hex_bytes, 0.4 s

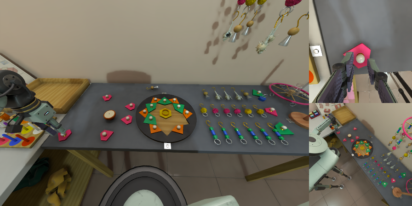R -428 406 242, 0 100 0, 99 0 -11, 25. Base. Head -13 45. Camera 462, 0 70 71, 100 0 0

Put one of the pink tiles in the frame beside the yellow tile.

803808927800800800CA6800800800800800
